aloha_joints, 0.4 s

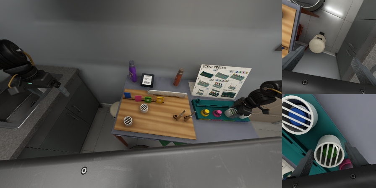R joints 72 79 -104 72 -58 6 27, 357 -692 70, 0 1 -100, -85 53 0, 71. L joints 135 56 -130 125 -76 19 150, 415 394 338, 0 0 -100, 4 100 0, 110. Torso joints 887. Base. Camera 122 -6 712, 57 -4 -82, -8 -100 0
[2.364, 0.977, -2.271, 2.182, -1.328, 0.331, 2.621, 1.00, 1.250, 1.382, -1.811, 1.264, -1.019, 0.108, 0.480, 0.65, 0.887, 0.000, 0.000, 0.000]

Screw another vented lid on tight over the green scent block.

[2.362, 0.977, -2.272, 2.182, -1.327, 0.329, 2.620, 1.00, 1.292, 1.379, -1.871, 1.269, -1.004, 0.112, -0.516, 0.65, 0.887, 0.000, 0.000, 0.000]
